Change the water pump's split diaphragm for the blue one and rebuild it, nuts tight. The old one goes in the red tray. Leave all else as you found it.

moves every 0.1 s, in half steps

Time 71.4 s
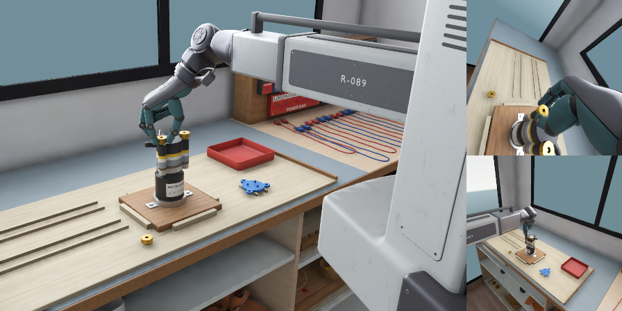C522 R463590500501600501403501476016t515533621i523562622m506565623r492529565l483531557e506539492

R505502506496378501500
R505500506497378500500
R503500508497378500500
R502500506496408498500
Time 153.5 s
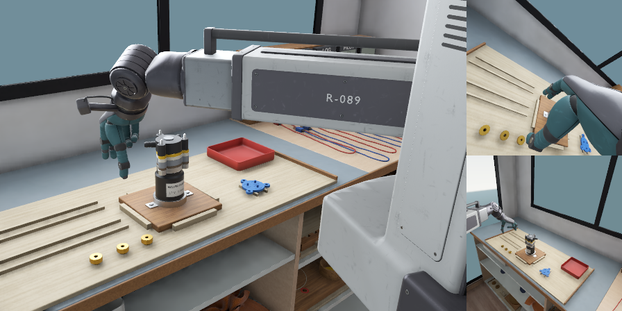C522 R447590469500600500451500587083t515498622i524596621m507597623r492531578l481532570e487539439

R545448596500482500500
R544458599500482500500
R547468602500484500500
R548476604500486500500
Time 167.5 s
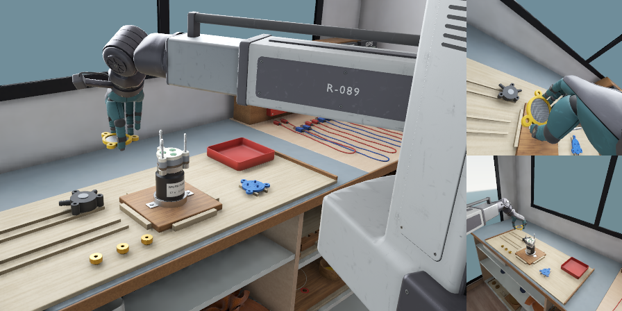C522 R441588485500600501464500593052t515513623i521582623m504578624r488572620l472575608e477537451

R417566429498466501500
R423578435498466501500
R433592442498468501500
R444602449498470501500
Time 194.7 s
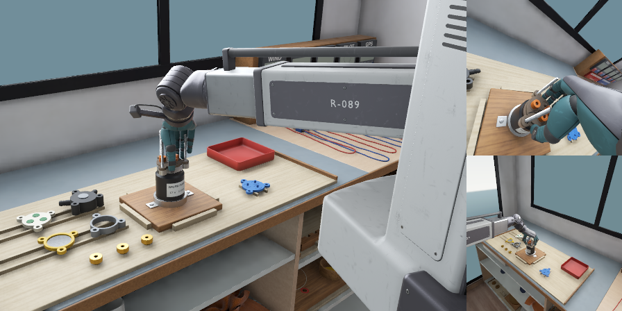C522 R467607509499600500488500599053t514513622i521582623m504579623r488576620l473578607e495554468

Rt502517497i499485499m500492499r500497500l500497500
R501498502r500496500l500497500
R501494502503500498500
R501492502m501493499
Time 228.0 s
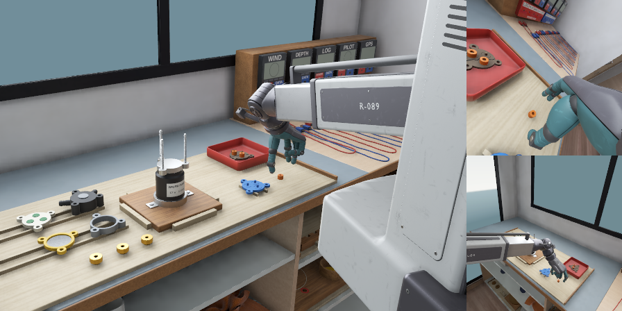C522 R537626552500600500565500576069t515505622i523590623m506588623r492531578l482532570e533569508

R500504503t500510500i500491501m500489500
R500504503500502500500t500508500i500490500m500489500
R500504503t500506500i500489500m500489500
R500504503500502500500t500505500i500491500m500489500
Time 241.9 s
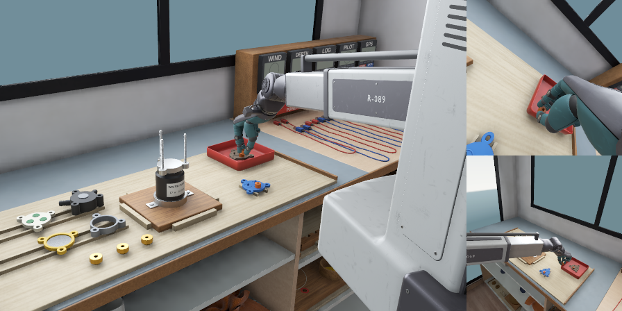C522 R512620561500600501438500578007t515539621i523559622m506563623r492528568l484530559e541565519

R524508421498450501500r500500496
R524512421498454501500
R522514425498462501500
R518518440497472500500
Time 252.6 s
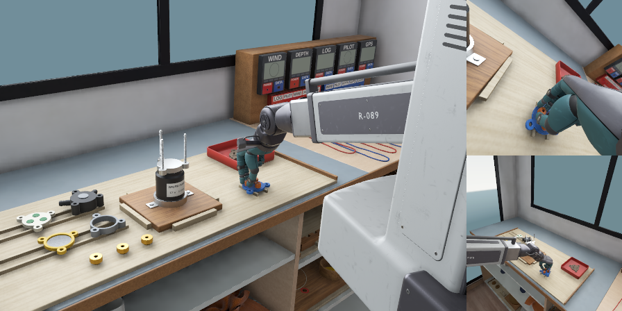C522 R513630533500600500457500590008t515536621i523558622m506560622r492528564l483531557e540572490

hold
hold
Rt499504499m500497499r500500499
Rt499500500i500499500m499500500r500500501
Rt500499500i500501500m500501500r499500500
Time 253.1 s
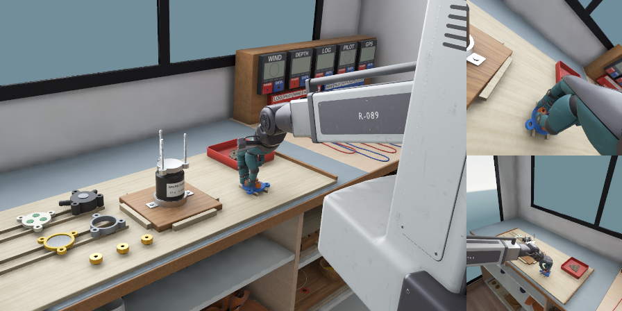C522 R513630533500600500457500590009t515535621i523558622m506560623r492528565l483531557e540572490

Rt500499500m500501500r500500499
R501500502t500499500i500502500m500501500r500500499
R501492502t500498500i500502500m500502500
R501480502t500497500i500503500m500503500
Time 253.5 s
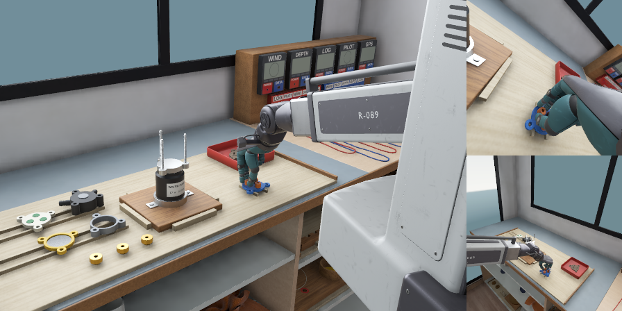C522 R513629533500600500457500590012t515534621i523560622m506562623r492528565l483531557e540572490

R501470502500494500500i500502500
R501476502500474500500t500497500i500502500m500502500r500500503l500499504
R501486502500450500500i500502500m500502500r499501506l500500504
R502492503498428501500i500503500l499501507
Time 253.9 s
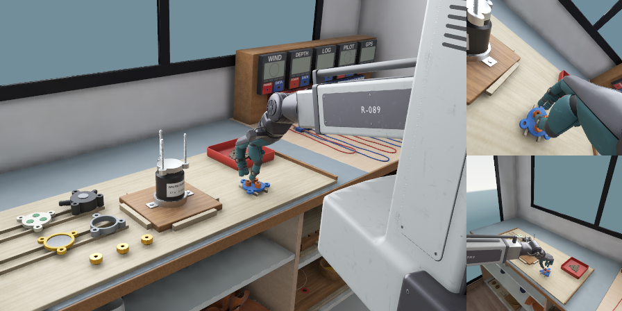C522 R513625533500600500436500577018t515531621i523563622m506565623r492529569l483531560e543568492

R505492504498414501500t500499501l500500505
R506492505498402501500i500502501r500502505l500500506
R507492507498396501500r500502505l500500505
R506494508498394501500r500501503l500500505
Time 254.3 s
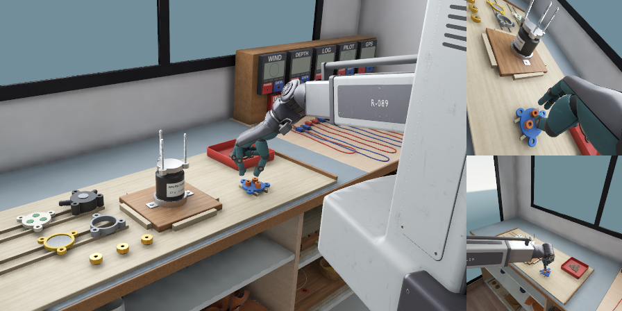C522 R514623534500600501401500517021t515530622i523566623m506566623r492531575l482531567e550567508

R507496507498396501500r500501503l500501504
R510496507497406500500
R510498507497418500500
R507500507497434500500l500501502
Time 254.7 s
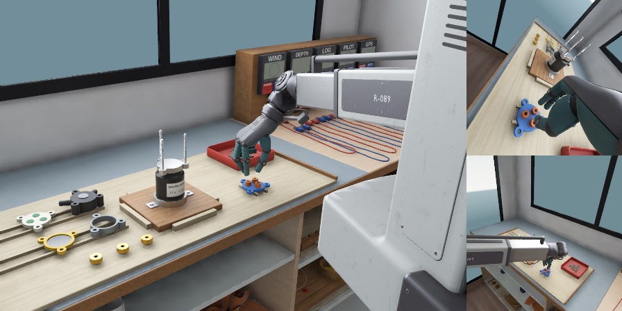C522 R516622535499600501411500454021t515530622i523566623m506566623r492532578l482532569e547567527

R506500505496452498500
R505500504496470498500
R505500504497482500500
R502500503
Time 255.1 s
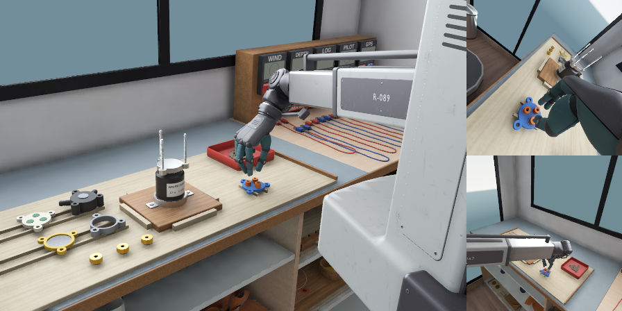C522 R516622536499600500423499437021t515530622i523566623m506566623r492532578l482532570e544567534

R501500502500498500500
hold
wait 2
Rt500496501i501506500m501502501r500500501
Rt500484502i500518500m500512502r499504514l500501505
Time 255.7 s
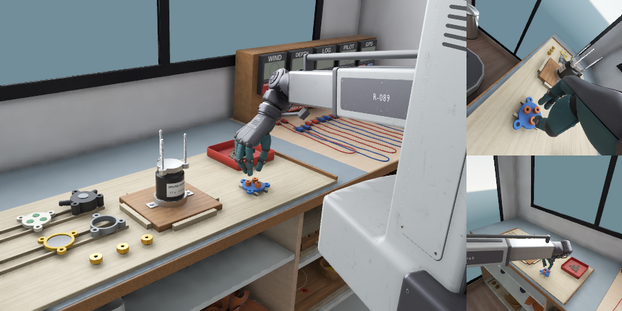C522 R516622536500600500423500436022t515529622i523566623m506566623r492532578l482532570e544567534

Rt500470502i499530498m499526503r497518534l497512523
Rt500466499i497531496m498533500r495551541l492540534
Rt500474498i498521496m498528498r496564528l490561524
Rr499550510l491556506
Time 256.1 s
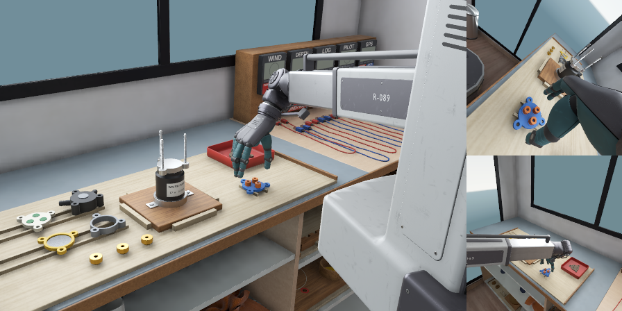C522 R516622536500600500423500436089t515495623i522600620m505599624r487575622l475567605e544567534

Rr501529498l497532494
Rr501513497l500514494
R501502502t500501500i500498501m500499500r500504498l501499501
R500512500t500505500i500495502m500495500r500497499l501494503
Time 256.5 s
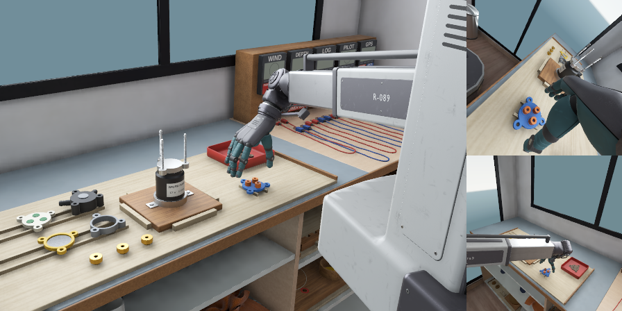C522 R516623536500600500423500436093t515490622i522603619m504605623r488604620l472600599e544567534

R500524500t500509499i500492502m500491500r500492499
R500532500t500511500i500491503m500489500r500490499l500497501
R501534502t500510500i500492502m500490500r500491500l500497501
R501530502t500504500i500498501m500497500r500496500l500499501
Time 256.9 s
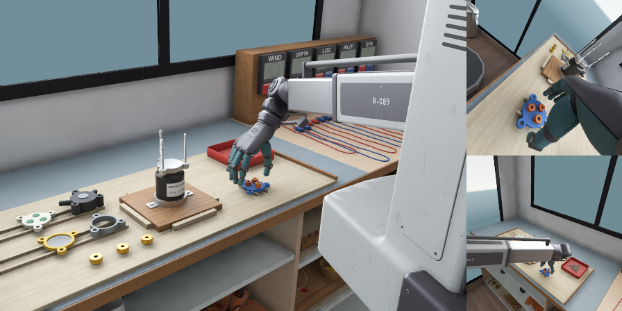C522 R516629536500600500423500437077t515501622i521593622m504593623r488594619l472593603e544572534

R501524502t500507500i499498500m500498500r500497500l500498501
R501518502t500500499m500498500l500503499
R501512502t500498500i499500500m500500499l500501500
R500508500t500504500i500496501m500497500l500499500
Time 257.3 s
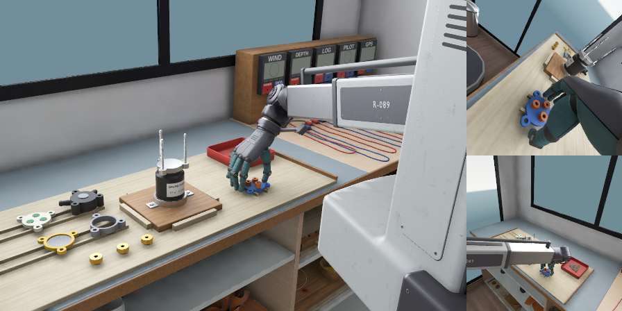C522 R516633536500600500423500437072t515504622i521591622m504591623r488591619l472593603e544576534

Rt500501500i500499500m500499500
R501502502l500498501
Rl501498501
hold
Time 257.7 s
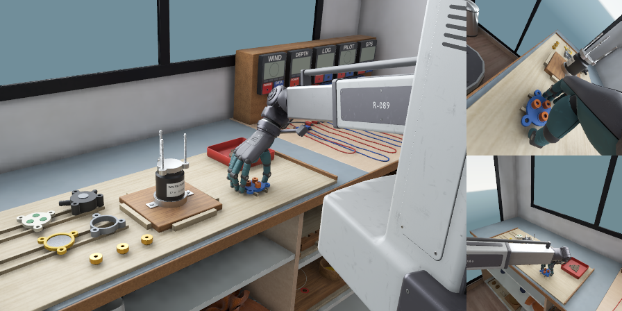C522 R516634536500600500423500437069t515505622i521590623m504590623r488591619l472591604e543577534

Rl501500500
Rt500501500i500498500m500498500r500498500l500499500
R500500500500498500500t500505500i500495500m500495500r500494500l499497501
Rt500508500i500492500m500491500r500491500l499493502
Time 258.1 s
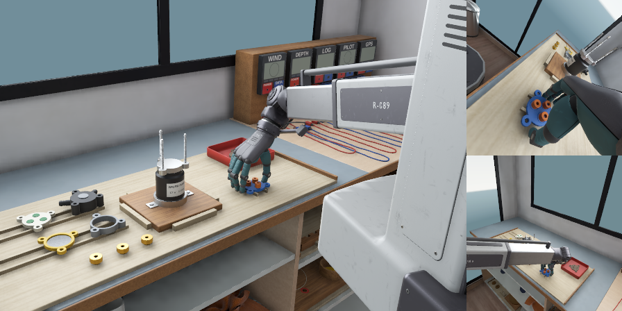C522 R516634536500600500423500436064t515508622i521586623m504587623r488587619l472588605e543577534

Rt500510500m500490500r500489500l500494502
Rt500509500i500493500m500495500r500495500l500494502
Rt500495500i500498500m500495500r500495500l501494501
Rt500499500i500495501m500499500r500496500l500497501
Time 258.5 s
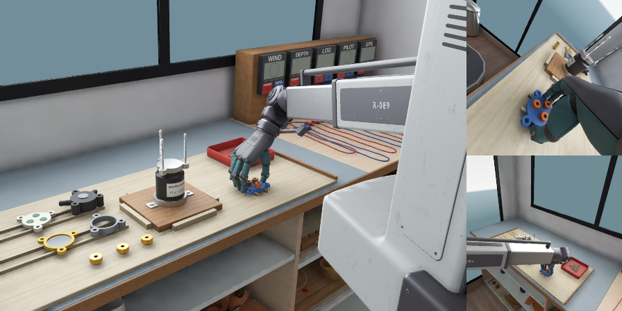C522 R516633536500600500423500436056t515510622i521583623m504579623r488579619l472580607e543577534

Rt501507499i500492500m500498499l500496501
Rt501518498i500491500m500497499
Rt501519497i500491499m500496499
R501498502500502500500t501519496i500487499m500494499r500498500l500498500
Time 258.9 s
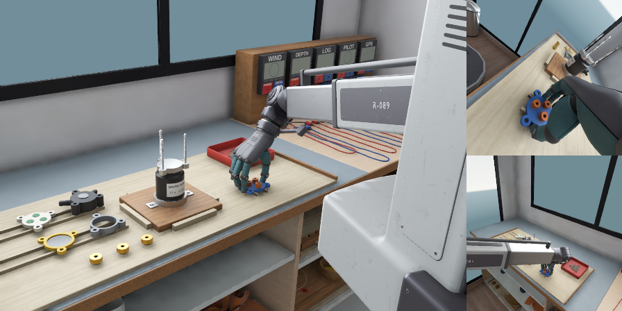C522 R516633536500600500423500436052t515513622i521582623m504579622r488576619l472577607e543577534

R501496502t501518497i500485499m500493499r500496500l500497500
R501494502t501516497
R501486502
R500474500500504500500
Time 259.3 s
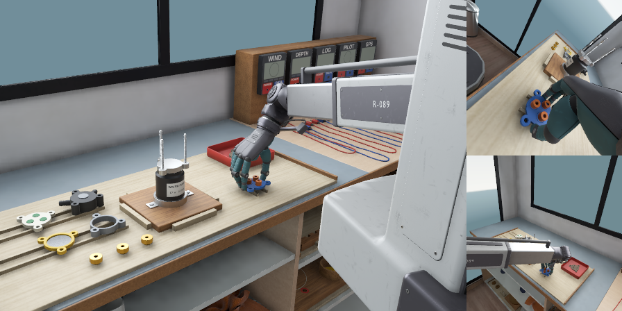C522 R516631536500600500423500437051t515513622i521582623m504578623r488572619l472574607e543575534

R499460498500514500500
R498448497500524500500
R492432496500538500500
R485422493500550500500
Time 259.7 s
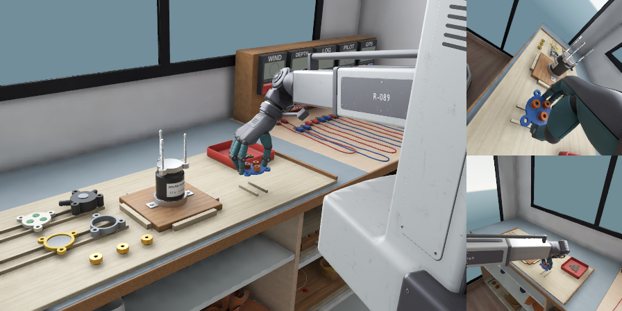C522 R515619535500600500411500455051t515513622i521582623m504578623r488572619l472574607e546566529

R479416488500560500500
R472416486500566500500
R465422483501570502500
R460428479501574502500
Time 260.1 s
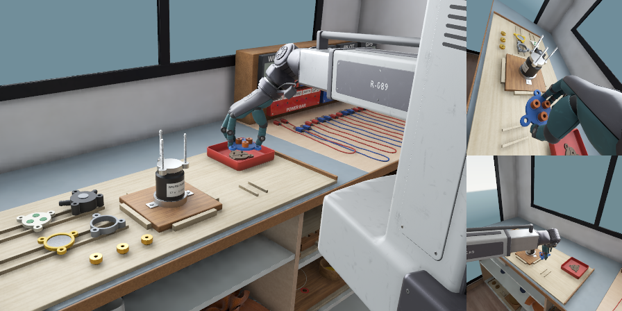C522 R508602531500600500400500503051t515513622i521582623m504578623r488572619l472574607e546550515

R454436474501576502500
R448440473500576500500
R444444471502576499500
R439450470503576500500
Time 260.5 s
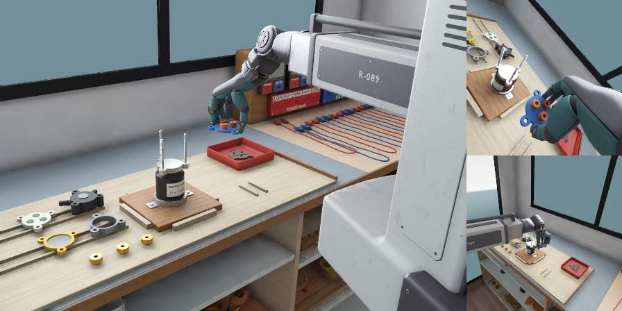C522 R497589525501600500416501555051t515513622i521582623m504578623r488572619l472574607e537539495

R435456468501576502500
R431460466501574502500t502517496i499485499
R426466462503572500500
R425472461503568500500
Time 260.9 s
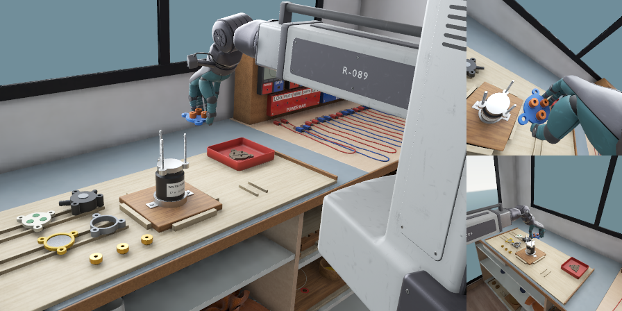C522 R482581517500600500456500590049t515515622i521581623m504576622r488572619l472574607e518533478

R426478462501560502500
R431488466500548500500
R446500473500534500500
R462508481498520501500
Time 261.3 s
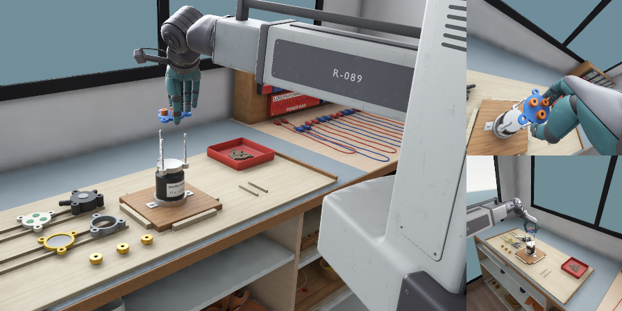C522 R469580510500600501486499599049t516515622i521581623m504576622r488572619l472574607e498531469

R480512490498508501500
R492514499
R500510503
hold
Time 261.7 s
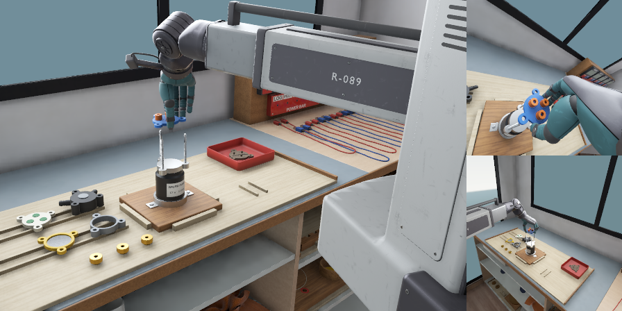C522 R467582509500600500488500599049t516515622i521581623m504576622r488572619l472574607e495533468

hold
hold
Rt500516497i499485499m501497500
hold
hold
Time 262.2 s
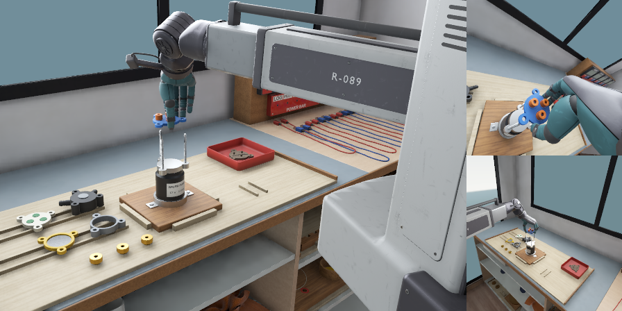C522 R467582509500600500488500599049t515515622i521581623m504576623r488572619l472574607e495533468

R501500502500502500500
hold
R506508501
R509516499
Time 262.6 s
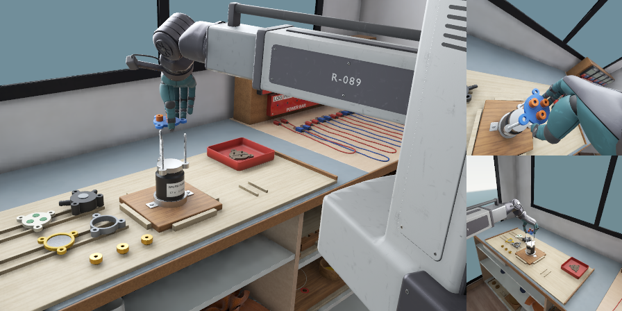C522 R468583509500600500488500599049t514515622i521581623m504576623r488572619l472574607e495533468

R508520497
R503522498
R501520502
R502514503
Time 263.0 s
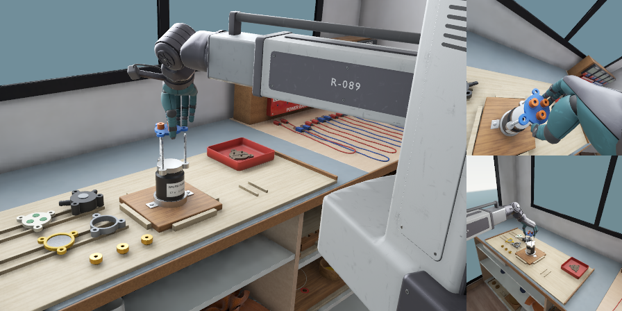C522 R468587508500600500489500599049t514515622i521581623m504576623r488572619l472574607e495537467

R504510505
R504510505t502516497m500496499
R502508506
R502508506
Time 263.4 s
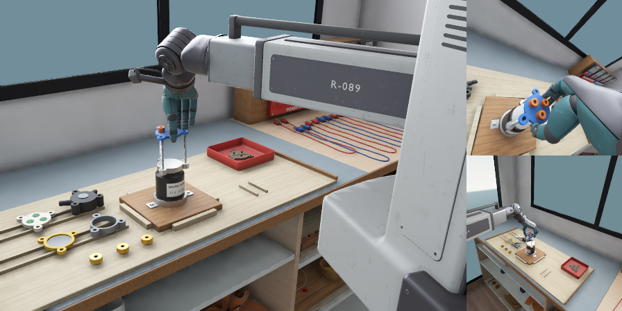C522 R468589509500600500489500599049t515515622i521581623m504576623r488572619l472574607e496539468

R504508505
R502508503
hold
hold
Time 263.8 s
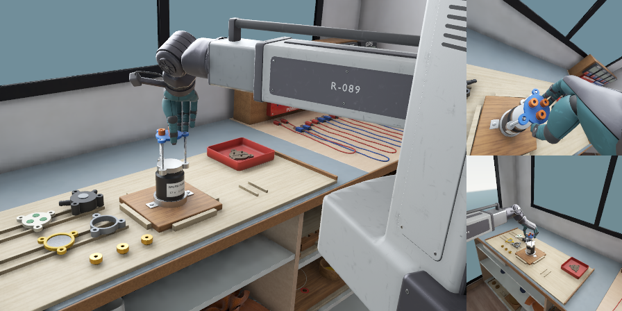C522 R469591509500600500489500599049t515515622i521581623m504576623r488572619l472574607e496540468

R501500502
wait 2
R501510502
R501520502
R501534502
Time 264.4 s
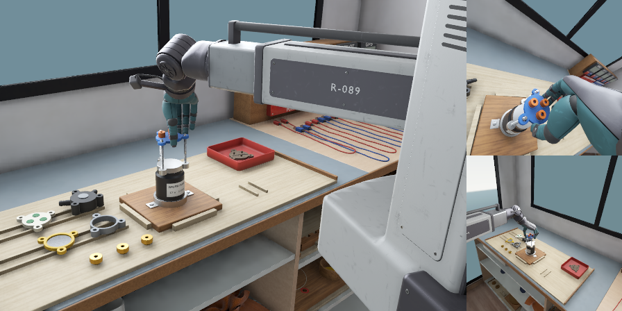C522 R469593509500600500488500599049t515515622i521581623m504576623r488572619l472574607e496542468

R501544502
R501548502
R501548502
R501538502
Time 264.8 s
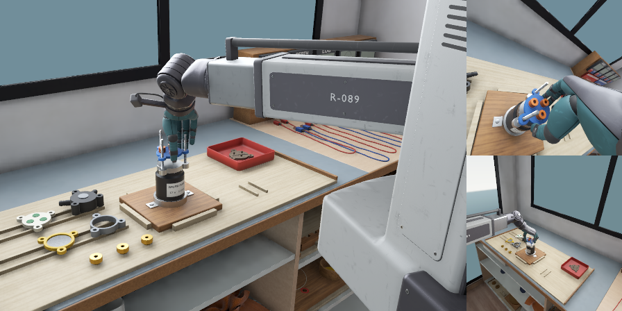C522 R469603509500600500489500599049t515515622i521581623m504576623r488572619l472574607e496550468

R501528502
R501520502
R501512502
R501504502
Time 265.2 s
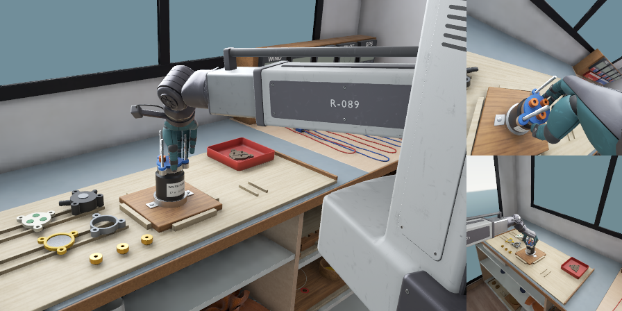C522 R469607509500600500489500599049t515515622i521581623m504576623r488572619l472574607e495553468

hold
hold
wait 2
R501502502t501508499i499492500m500498500
Rt501500500i500499500m500499500
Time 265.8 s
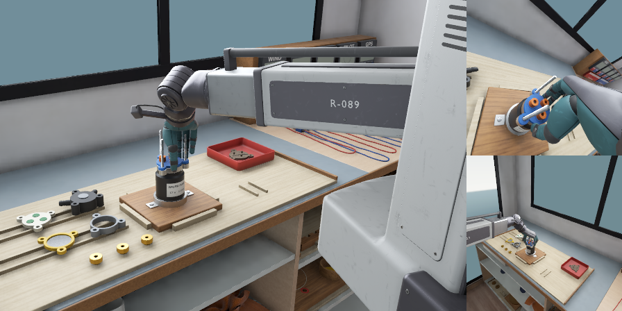C522 R469607509500600500489500599049t515515622i521582623m504576623r488572619l472574607e496554468

Rt500499500i500501500m500501500r500501500l500501500
R501500502
R501496502t500499500i500501500m500501500r500502500l500502500
R501490502t500499500m500502500r500502500l500502500
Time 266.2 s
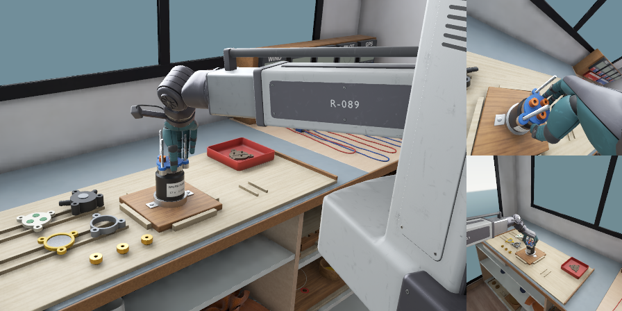C522 R469607509500600500489500599052t515513622i521584623m504578623r488573619l472575607e496553468

R501478502t500495500i500504500m500506500r500506500l500505499
R501464502t500492500i500507500m500510500r500512500l500509498
R501446502i500507499m500510500r500515500l500512497
R501430502m500507500r500512500l501510497
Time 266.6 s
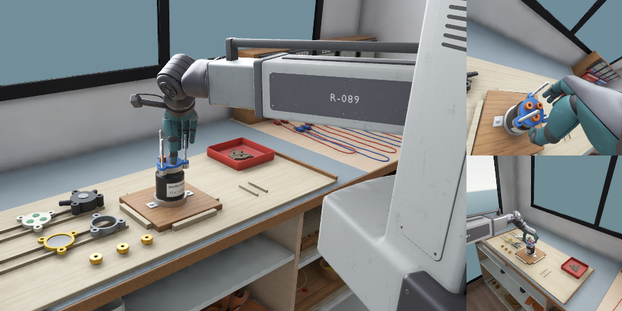C522 R469600509500600500489500599067t515506622i521590623m504587623r488584620l472584606e496547468

R501412502i500501500l500506498
R495404496i500499500l500503499
R470418475l500501500
R442444451i500499500
